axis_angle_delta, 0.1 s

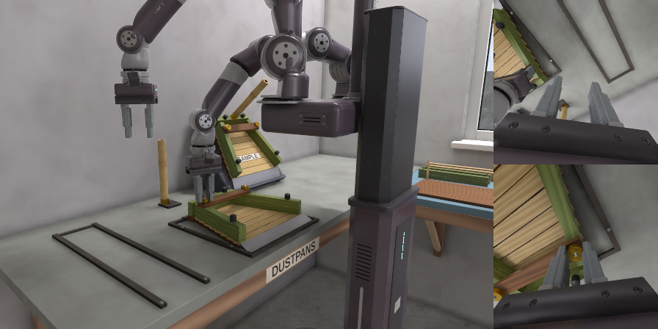R 279 267 90, 0 0 -100, 35 93 0, 24. L 332 435 289, 1 -1 -100, 71 70 0, 43. Base. Camera -456 922 388, 64 -74 -20, -75 -66 0

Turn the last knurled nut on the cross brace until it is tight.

right position: 0.0 0.0 -0.1; rotation: -0.03 -0.01 -1.00 1.0; gripper: 1.4
left position: 0.0 0.0 0.0
base: 0.0 0.0 0.0
